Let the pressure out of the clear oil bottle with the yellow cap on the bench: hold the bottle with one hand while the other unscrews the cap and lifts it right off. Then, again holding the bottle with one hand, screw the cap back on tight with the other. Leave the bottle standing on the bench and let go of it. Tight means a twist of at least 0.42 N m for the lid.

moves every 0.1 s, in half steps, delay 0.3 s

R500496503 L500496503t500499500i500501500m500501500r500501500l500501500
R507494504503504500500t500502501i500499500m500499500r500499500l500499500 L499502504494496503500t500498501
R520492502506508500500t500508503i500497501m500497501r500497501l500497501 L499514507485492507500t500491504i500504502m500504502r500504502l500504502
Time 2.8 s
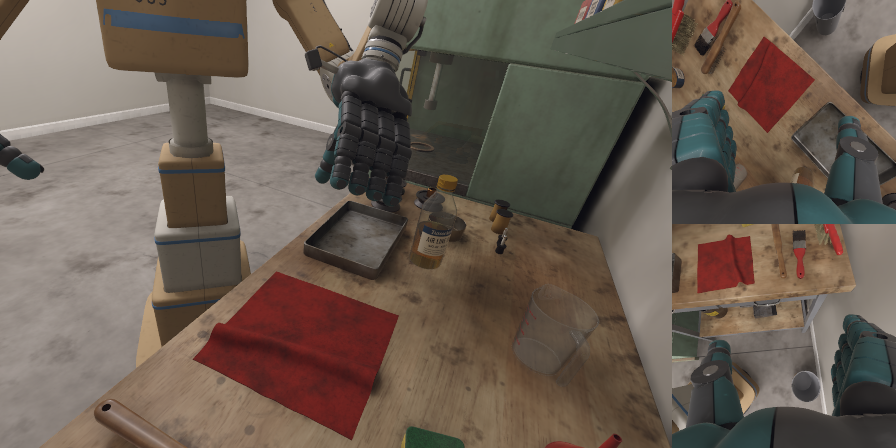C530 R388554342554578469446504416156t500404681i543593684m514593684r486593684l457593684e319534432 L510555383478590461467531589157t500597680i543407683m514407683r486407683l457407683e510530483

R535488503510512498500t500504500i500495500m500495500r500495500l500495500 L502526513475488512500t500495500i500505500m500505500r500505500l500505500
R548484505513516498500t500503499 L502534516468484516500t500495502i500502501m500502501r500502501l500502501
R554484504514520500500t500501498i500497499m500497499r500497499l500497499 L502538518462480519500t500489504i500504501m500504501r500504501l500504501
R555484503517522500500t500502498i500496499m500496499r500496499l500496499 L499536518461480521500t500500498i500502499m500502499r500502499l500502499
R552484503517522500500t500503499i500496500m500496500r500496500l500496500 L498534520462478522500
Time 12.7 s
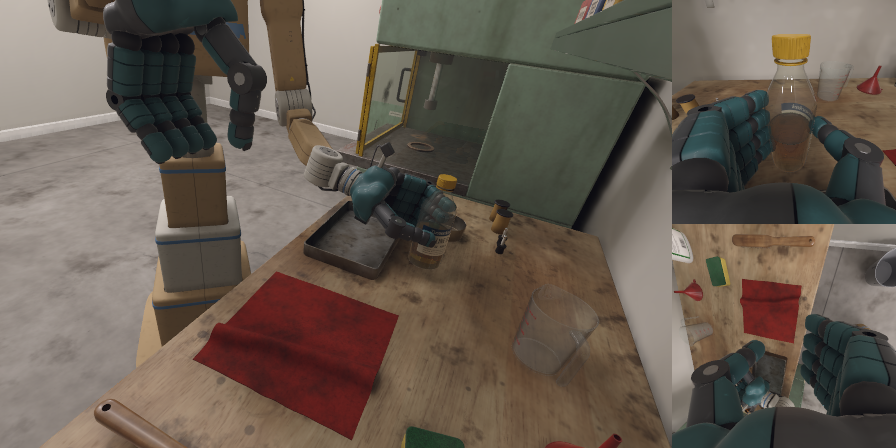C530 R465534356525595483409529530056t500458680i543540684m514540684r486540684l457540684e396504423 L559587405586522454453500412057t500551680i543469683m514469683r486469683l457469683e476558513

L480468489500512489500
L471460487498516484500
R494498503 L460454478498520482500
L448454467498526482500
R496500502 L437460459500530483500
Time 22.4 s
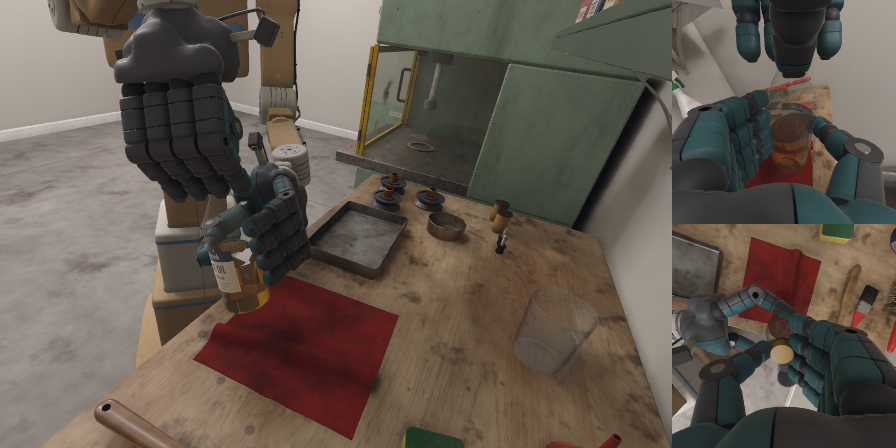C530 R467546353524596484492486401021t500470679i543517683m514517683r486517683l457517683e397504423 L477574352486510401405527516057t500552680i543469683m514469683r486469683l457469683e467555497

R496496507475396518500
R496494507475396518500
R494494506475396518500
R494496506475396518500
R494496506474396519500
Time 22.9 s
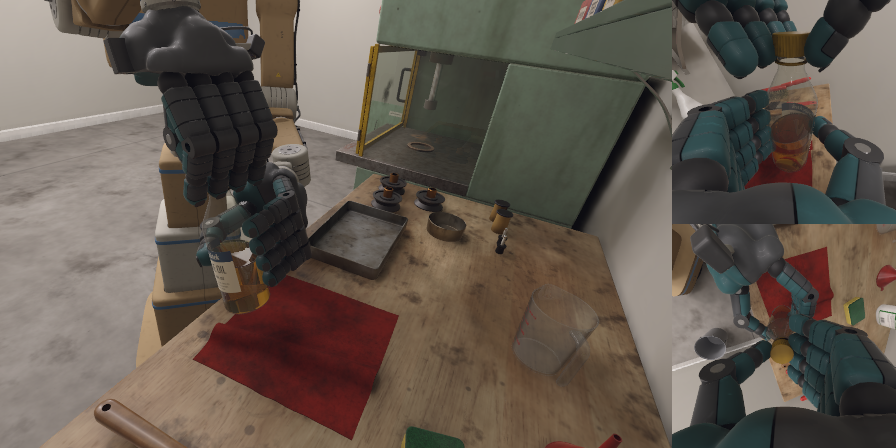C530 R468546353524596484584471455021t500470679i543517683m514517683r486517683l457517683e397505424 L477574352486510401405527516057t500552680i543469683m514469683r486469683l457469683e467555497

R494496506474396519500
R494496506475398518500
R494496506474396516500
R493496504472396518500
R493496504472398518500
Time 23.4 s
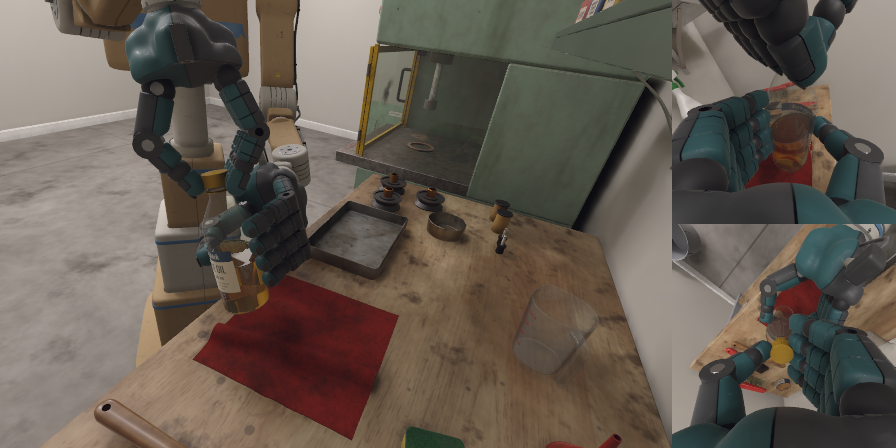C530 R467546354524596484589485544021t500470679i543517683m514517683r486517683l457517683e397505424 L477574352486510401405527516057t500552680i543469683m514469683r486469683l457469683e467555497

R493496504474400516500
R493496504476408516500
R493494504478418515500
R493490504482436510500
R493490504487454507500 L496492504499500499500
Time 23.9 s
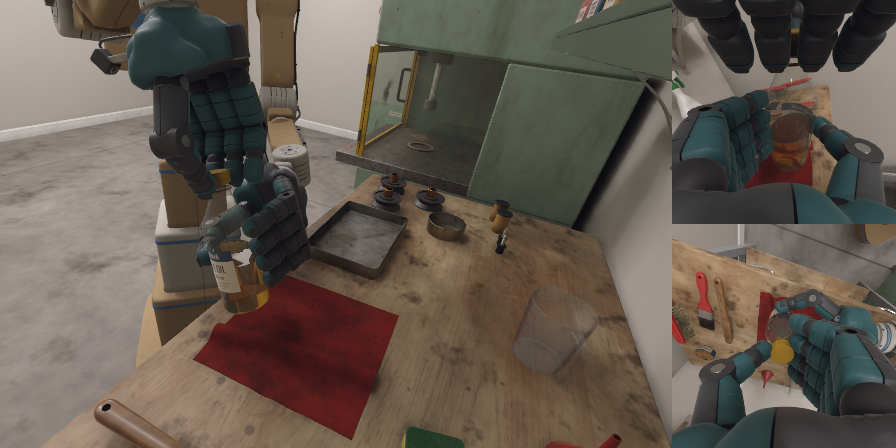C530 R467546354525596484512513598021t500470679i543518683m514518683r486518683l457517683e397506425 L477574352486510401405527516057t500552680i543469683m514469683r486469683l457469683e467555497

R494492503494476503500
L496494502
Rt500521493i500490496m500488495r500488495l500490496
Rt500516496i500492497m500490496r500490496l500492497
R496494504t500515496
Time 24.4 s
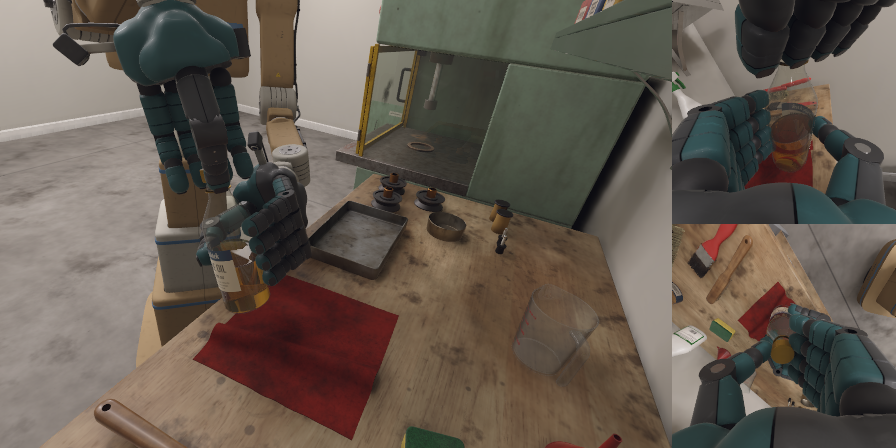C530 R466545354524596484459525587021t500470679i543518683m514518683r486518683l457518683e396507424 L477574352486510401405528516057t500552680i543469683m514469683r486469683l457469683e466555497

R494488506
R493480507m500491496
R489468509
R485460510
R485456510 L497492503
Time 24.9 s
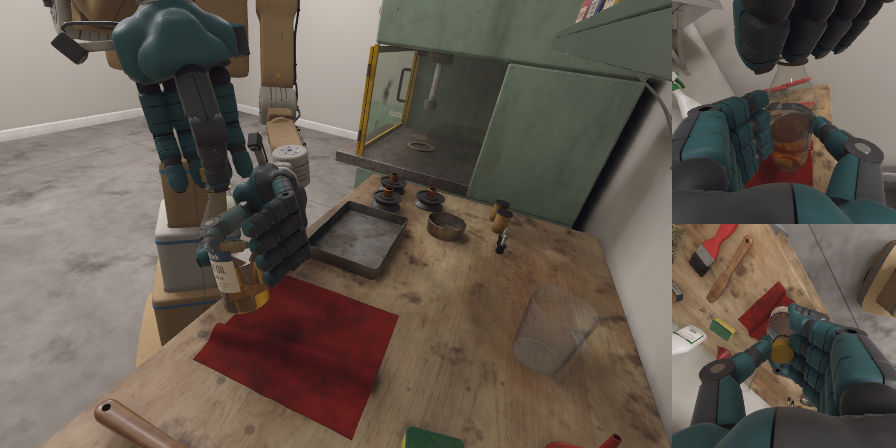C530 R466544354525596484459525588022t500470679i543518683m514518683r486518683l457517683e396507424 L477574352486510401405528516057t500552680i543469683m514469683r486469683l457469683e467555497

R485458510t500519494i500491497m500490496r500490496l500491497
R489466509t500518494i500492497l500492497
R492476509t500519494i500491497l500491497
Rt500518494i500492497l500492497
Rt500516495m500491496r500491496
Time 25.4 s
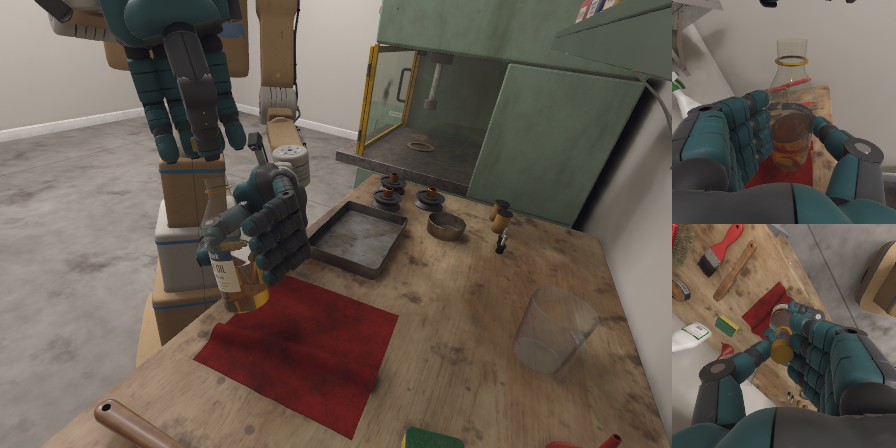C530 R463534356525595483459526587022t500469679i543517683m514517683r486517683l457517683e395506423 L477574352486510401405528516057t500552680i543469683m514469683r486469683l457469683e467555497

hold
hold
R499510501
R501524501
R503536500
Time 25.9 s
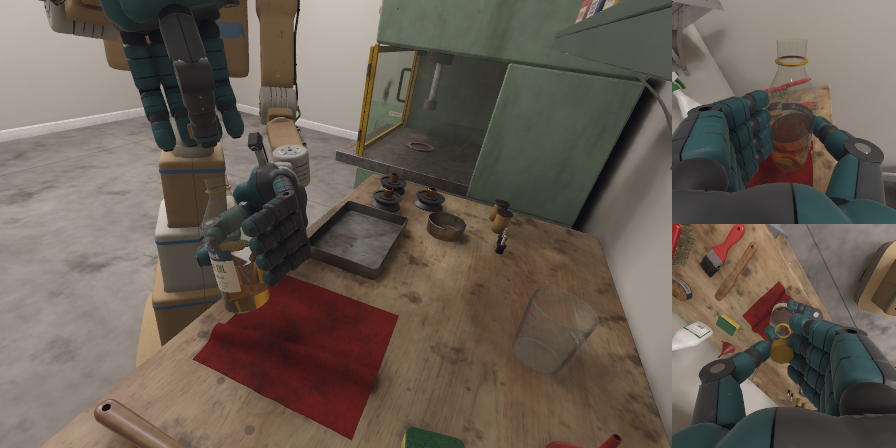C530 R463532357525596484459525588022t500469679i543517683m514517683r486517683l457517683e395505423 L477574352486510401405528516057t500552680i543469683m514469683r486469683l457469683e467555497

R507538498
R504534498
R501524499t500518495
R499510501t500517495m500491497r500491497
R497500503
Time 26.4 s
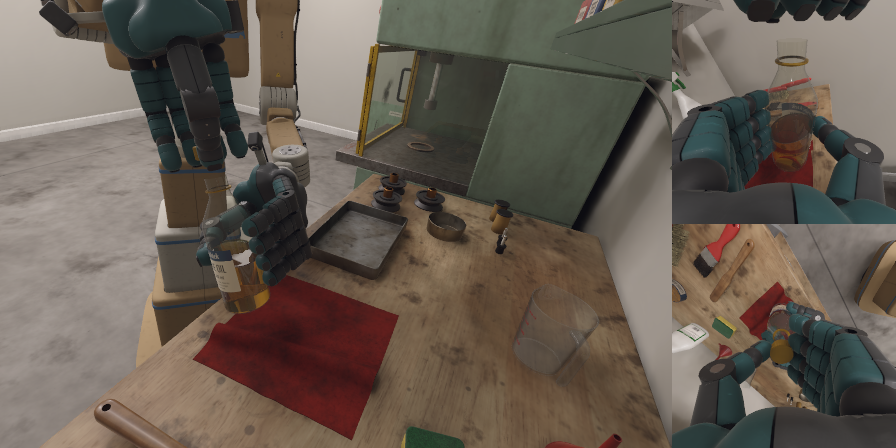C530 R465541356524596484459525588022t500469679i543517683m514517683r486517683l457517683e396507424 L477574352486510401405528516057t500552680i543469683m514469683r486469683l457469683e467555497

hold
hold
R496498502
R494502500
R494504503
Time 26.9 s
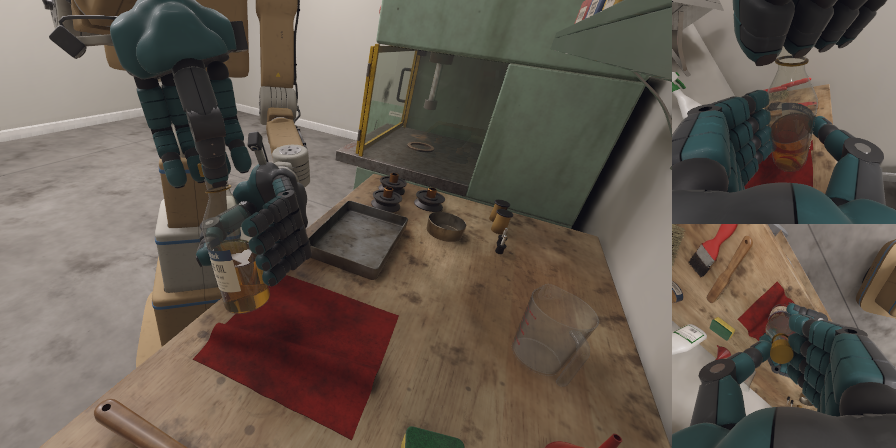C530 R465543355525596484459525588022t500469679i543517683m514517683r486517683l457517683e396508425 L477574352486510401405528516057t500552680i543469683m514469683r486469683l457469683e467555497

R494502506
R499498504
R502496504
R500496500
R496496496t500519494m500490496r500490496
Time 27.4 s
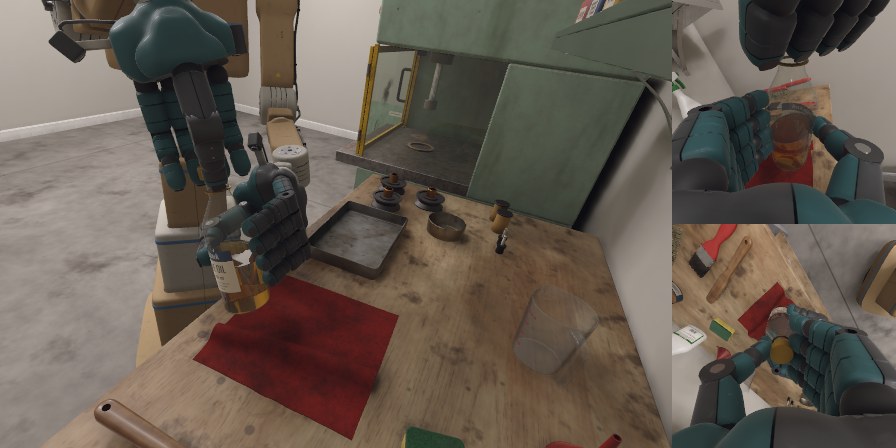C530 R465544355525596484459526588022t500469679i543517683m514517683r486517683l457517683e396508425 L477574352486510401405528516057t500552680i543469683m514469683r486469683l457469683e467555497

R491498497t500522493i500490497m500489496r500489496l500490497 Li500514495m500511497r500511497l500511497
R489500503t500524491i500489496m500488495r500488495l500489496
R493502504
R500504506
R503508503t500524492
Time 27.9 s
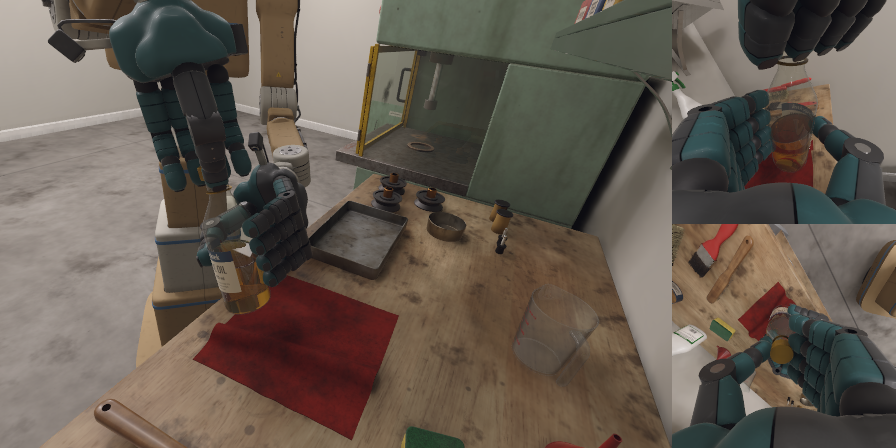C530 R465544354525596484459525588022t500469679i543517683m514517683r486517683l457517683e396507424 L477574352486510401405528516057t500552680i543469683m514469683r486469683l457469683e467555497

R501510501
hold
hold
hold
R496500504
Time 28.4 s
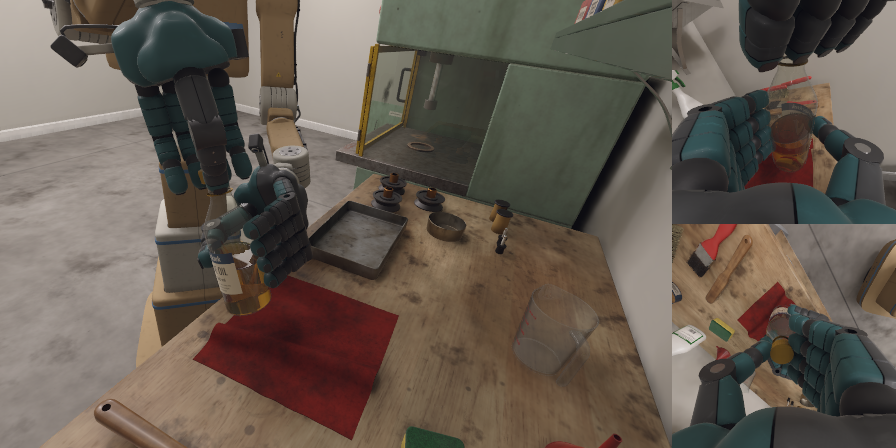C530 R466545354525596484459525588021t500470679i543517683m514517683r486517683l457517683e396507425 L478575352487510401405528516057t500552680i543469683m514469683r486469683l457469683e467555497

R496494504
R497494506
hold
R500500506
R502500504
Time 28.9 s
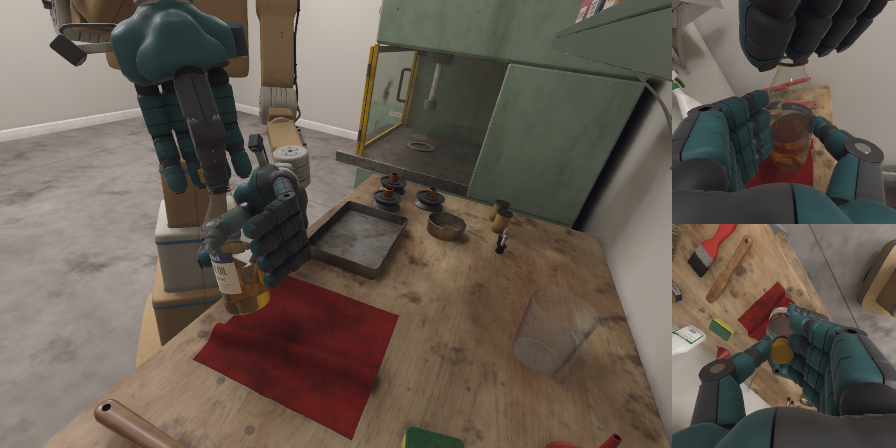C530 R465545354525596484459525588021t500470679i543517683m514517683r486517683l457517683e396507425 L477574352487510401405528516057t500552680i543469683m514469683r486469683l457469683e467555497

R500502503
R499504501
R499506501
R499508501
hold
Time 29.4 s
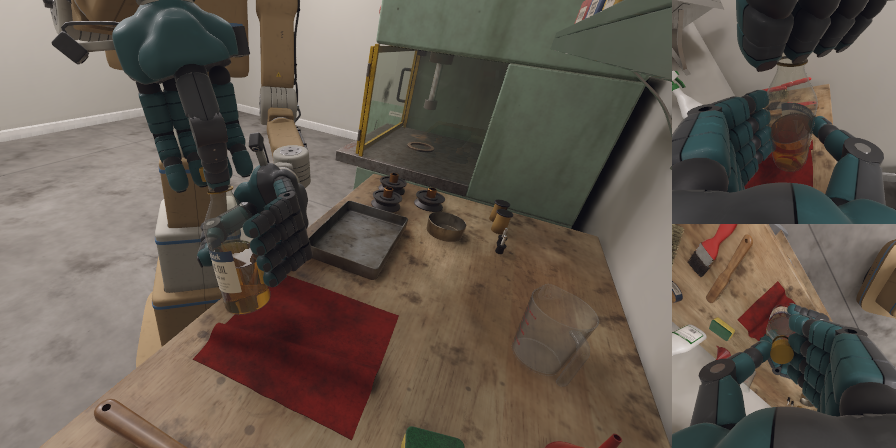C530 R466545355525596484459525588021t500470679i543517683m514517683r486517683l457517683e396507425 L477574352486510401405527516057t500552680i543469683m514469683r486469683l457469683e467555497

R497506503
hold
hold
R496498504
R494490506
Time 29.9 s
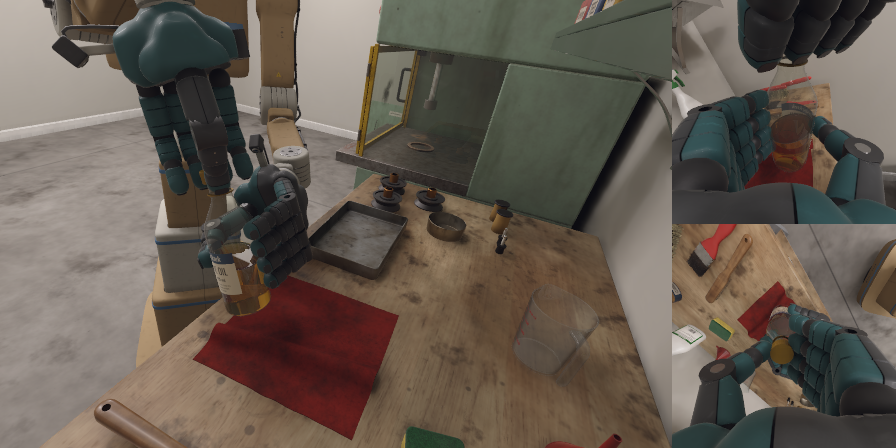C530 R466545354525596484459525588021t500470679i543517683m514517683r486517683l457517683e396507425 L478575352486510401405527516057t500552680i543469683m514469683r486469683l457469683e467555497

R494488506
R496490504
R497492503
Rt500519495i500491497m500490496r500489496l500491497
Rt500515496i500493498m500491497r500491497l500493498
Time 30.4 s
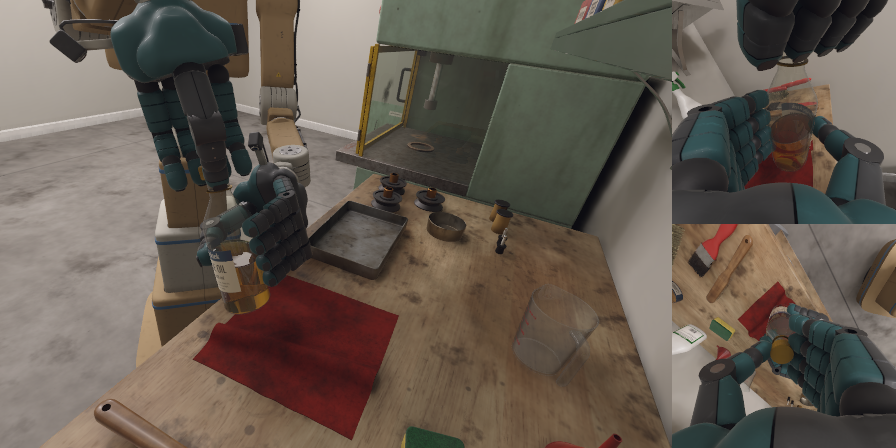C530 R465544355525596484459525588021t500470679i543517683m514517683r486517683l457517683e396507425 L477574352486510401405527516057t500552680i543469683m514469683r486469683l457469683e467555497

hold
hold
R496498504
R496500504
R497500506
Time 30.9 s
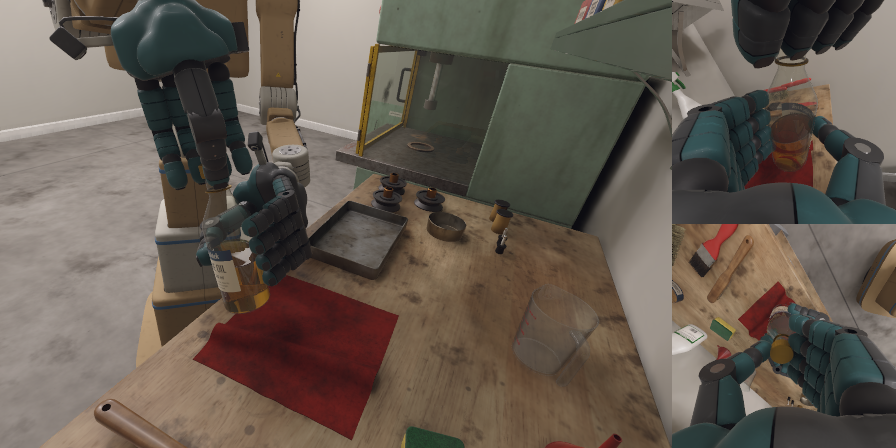C530 R466543354525596484459525588022t500469680i543517683m514517683r486517683l457517683e396507424 L477574352486510401405528516057t500552680i543469683m514469683r486469683l457469683e467555497

hold
R497500506
R496500504
R496500502t500518495i500492497m500490496r500490496l500492497
R497500500t500520494i500491497m500489496r500489496l500491497
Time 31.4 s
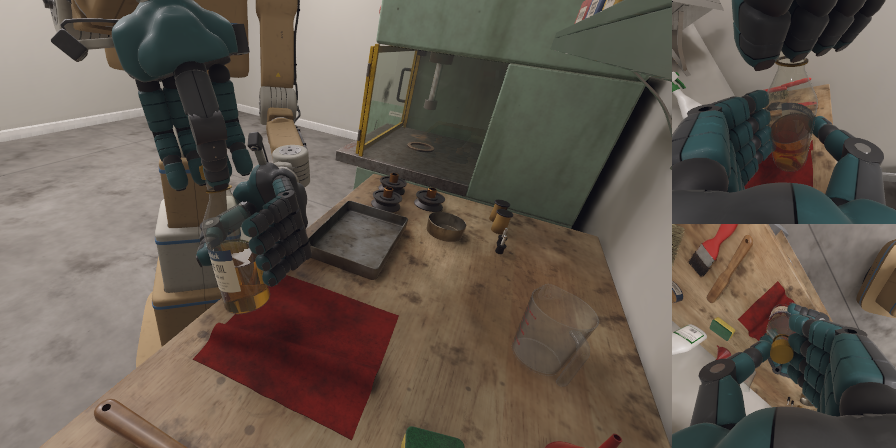C530 R466544355525596484459525588022t500469680i543517683m514517683r486517683l457517683e396507425 L477574352486510401405528516057t500552680i543469683m514469683r486469683l457469683e467555497

R499502501t500523492i500490496m500488495r500488495l500490496
R497506503t500524492i500489496r500487495l500489496
R497508503
R499508501r500488495
hold
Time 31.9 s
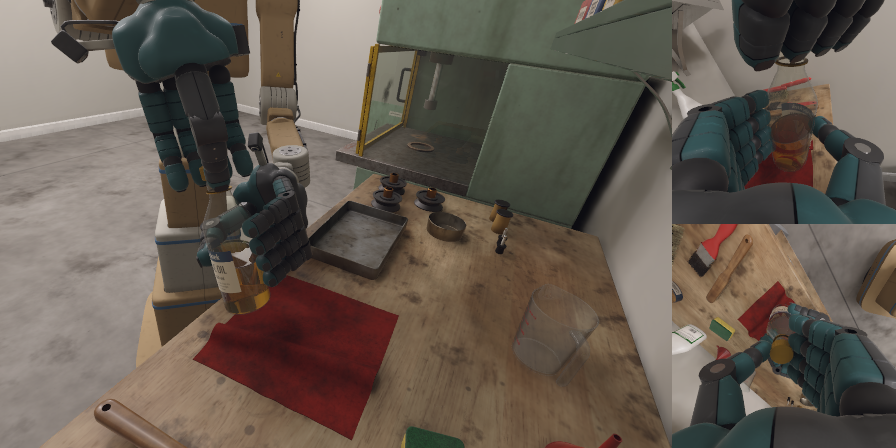C530 R466544354525596484459525588022t500469680i543517683m514517683r486517683l457517683e396507424 L477574352486510401405528516057t500552680i543469683m514469683r486469683l457469683e467555497

hold
hold
R494500506
R493496507
R495498509
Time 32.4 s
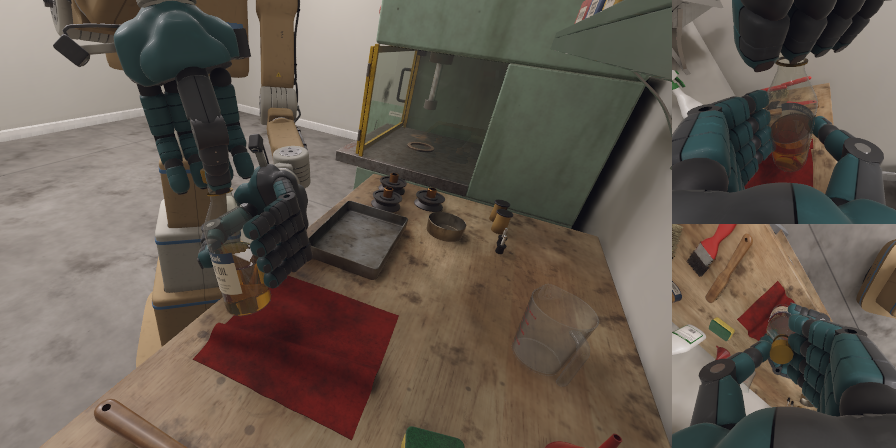C530 R466545354525596484459525588021t500469680i543517683m514517683r486517683l457517683e396507425 L478575352487510401405528516057t500552680i543469683m514469683r486469683l457469683e467555497

R497502509
R497504509
hold
R497506503
R497508500
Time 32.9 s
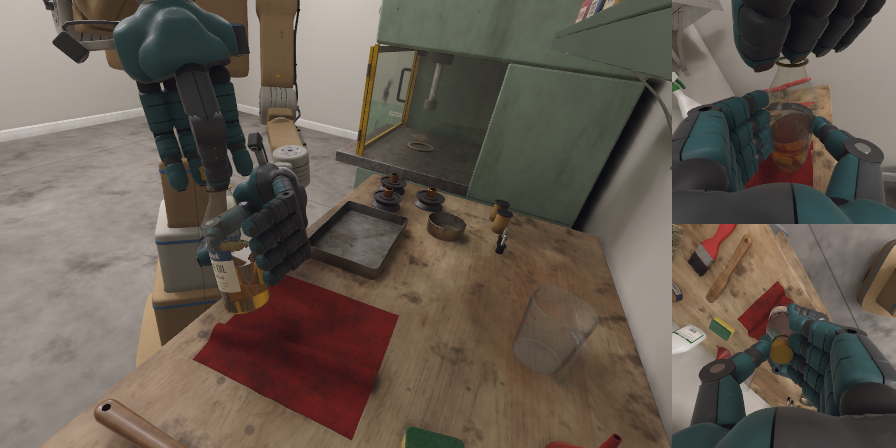C530 R466544355525596484459526588021t500469680i543517683m514517683r486517683l457517683e396508425 L477574352486510401405528516057t500552680i543469683m514469683r486469683l457469683e467555497

R497508500
R499508501
hold
hold
R496498504
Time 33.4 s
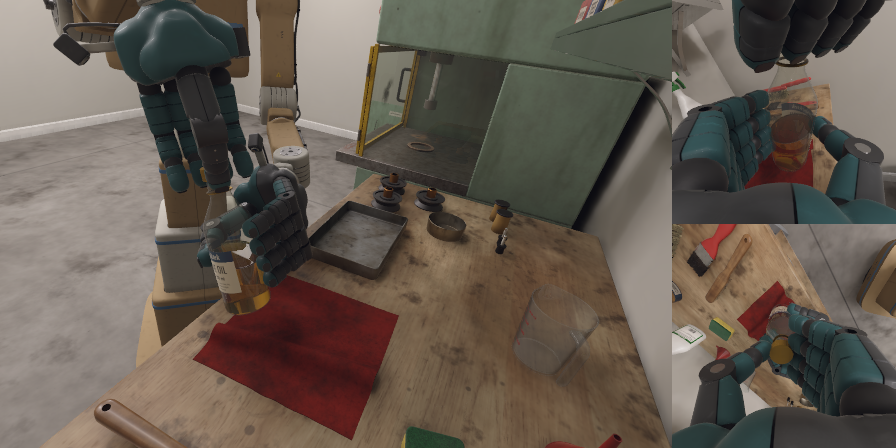C530 R466545355525596484459525588021t500469680i543517683m514517683r486517683l457517683e396507425 L477574352486510401405528516057t500552680i543469683m514469683r486469683l457469683e467555497

R492492506
R492490506
R493490504
Rt500522493i500491497m500489496l500491497
Rt500517495i500493497m500491496r500491496l500493497
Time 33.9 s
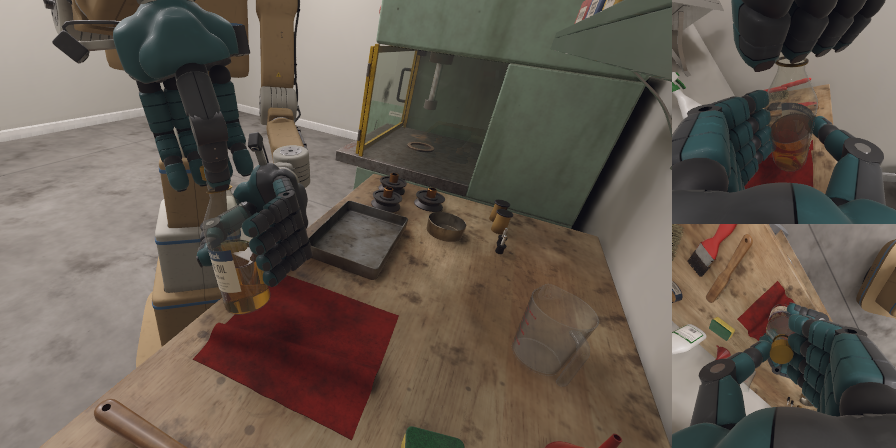C530 R466544355525596484459525588021t500469680i543517683m514517683r486517683l457517683e396507425 L477574352486509401405528516057t500552680i543469683m514469683r486469683l457469683e467555497

Rt500516496i500493498m500492497l500493498
hold
R496496504
R496498504
R497502506
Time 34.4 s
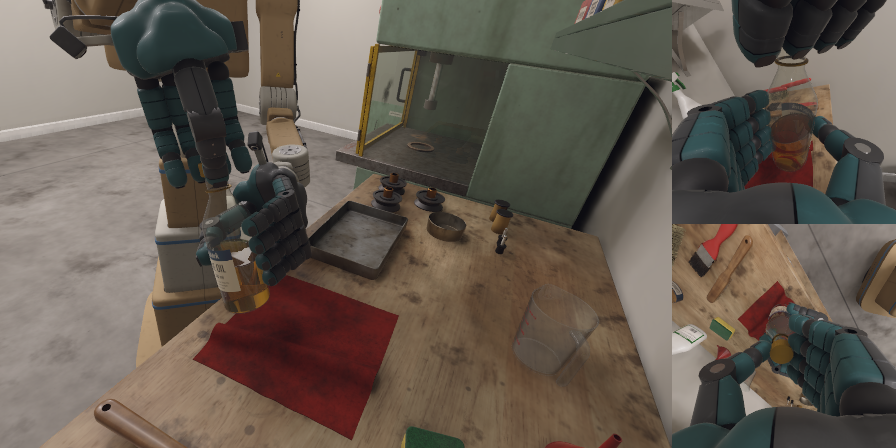C530 R465543355525596484459525588022t500469680i543517683m514517683r486517683l457517683e396507425 L477574352486510401405528516057t500552680i543469683m514469683r486469683l457469683e467555497

R497504506
R496502507
R499498504
R503496503 Li500515495
R500496500
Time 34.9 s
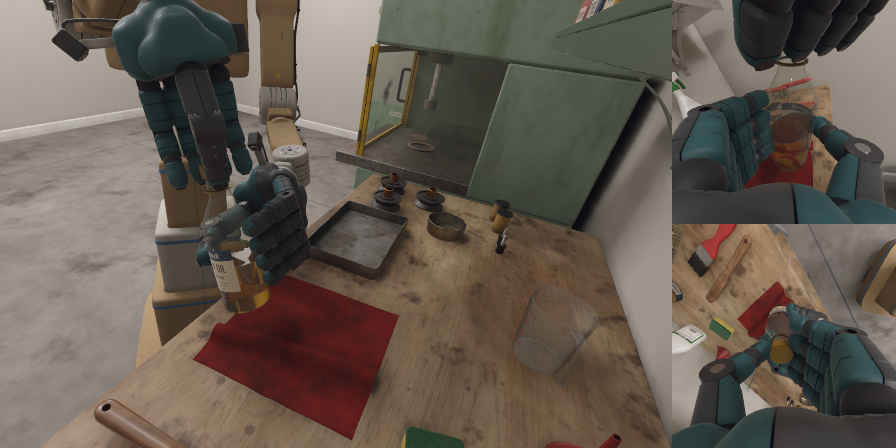C530 R465544355525596484459526588022t500469680i543517683m514517683r486517683l457517683e396508425 L477574352486510401405528516057t500552680i543469683m514469683r486469683l457469683e467555497

R496496496500500500500
R490498499t500519494i500492497m500490496r500490496l500492497
R489500503m500491496
R494502506t500517495i500493498m500492497r500491497l500493498
R500502506
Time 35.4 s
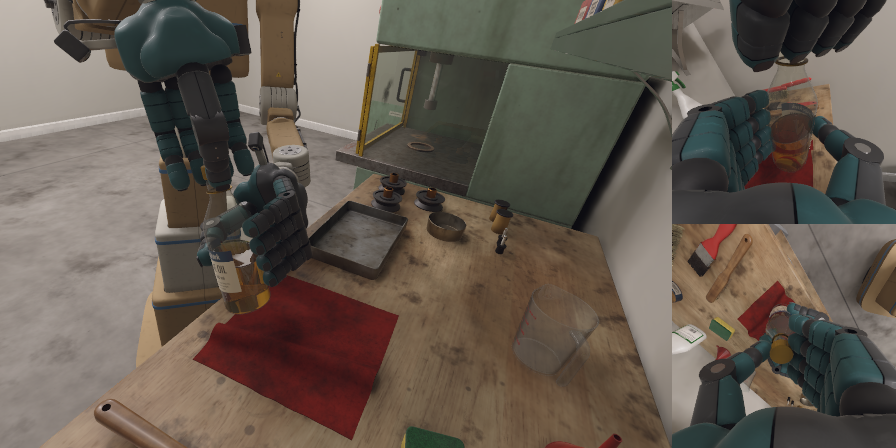C530 R466544355524596484459525588022t500469680i543517683m514517683r486517683l457517683e396507425 L477574352486510401405528516057t500552680i543469683m514469683r486469683l457469683e467555497

R502504504
R501504501
R499502501
hold
hold
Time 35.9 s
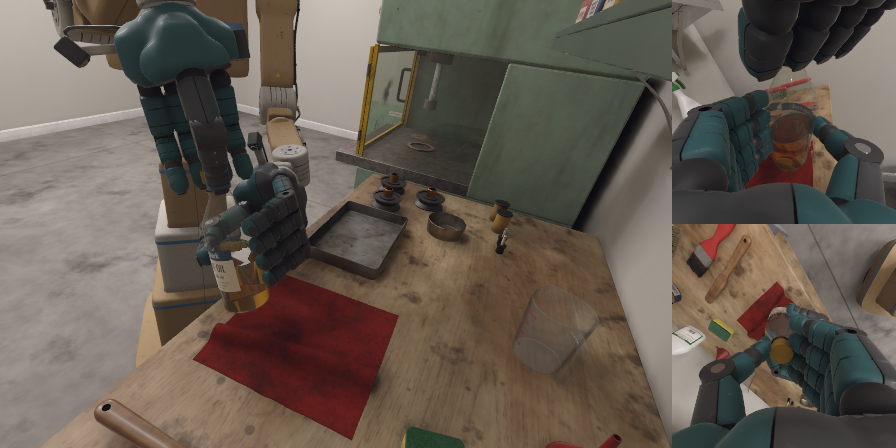C530 R466546355524596484459525588022t500469680i543517683m514517683r486517683l457517683e396507425 L477574352486510401405528516057t500552680i543469683m514469683r486469683l457469683e467555497

R496496504503516497500
R497496506508534494500
R499498504514552491500t500518494i500492497m500491496r500490496l500492497
R499498504517570488500t500521494i500491497m500490496r500489496l500491497
R499498504522586485500t500523492i500490496m500488495r500488495l500490496
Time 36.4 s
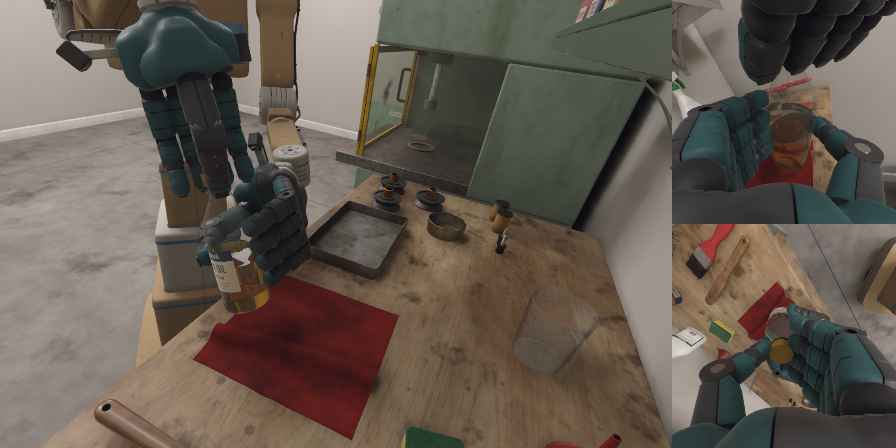C530 R466546354524596484464525590022t500469680i543517683m514517683r486517683l457517683e396508425 L477574352486510401405528516057t500552680i543469683m514469683r486469683l457469683e467555497

R499496504525598482500t500524492i500489496l500489496
R497496503525604482500
R499496501526604484500
R499496501528606482500
R496498502526604481500
